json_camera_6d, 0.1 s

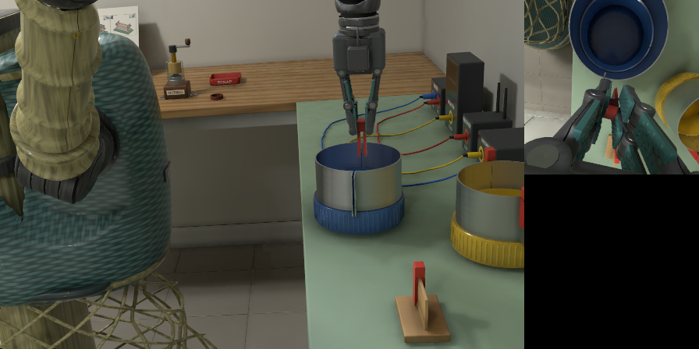R 165 -89 1091, 8 93 35, 98 -1 -21, 13. Camera 537, -8 -93 -36
{"arm": {"position": [0.165, -0.089, 1.091], "rotation": [0.190, -0.358, 0.914, 0.979, -0.007, -0.206], "gripper": 0.013}}

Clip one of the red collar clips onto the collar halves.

{"arm": {"position": [0.164, -0.084, 1.110], "rotation": [0.195, -0.367, 0.910, 0.978, -0.003, -0.211], "gripper": 0.000}}
